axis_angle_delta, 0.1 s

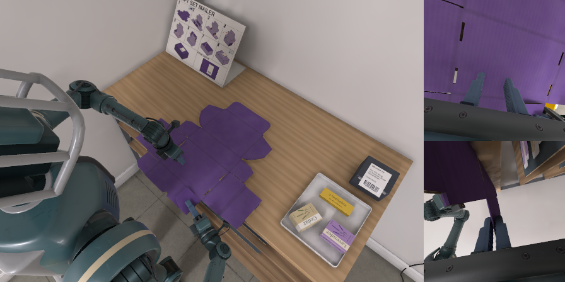R 313 -94 842, 24 97 1, 0 1 -100, 7. L 408 53 891, 23 -17 -96, -2 -99 17, 35. Base. Camera 126 -406 1811, 39 38 -84, 68 -74 -2

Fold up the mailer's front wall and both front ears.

right position: 0.0 0.0 -0.1; rotation: -0.86 0.44 -0.25 0.9; gripper: 0.0
left position: -1.3 5.3 0.2; rotation: -0.99 -0.11 0.03 9.9; gripper: 1.0
base: 0.0 0.0 0.0
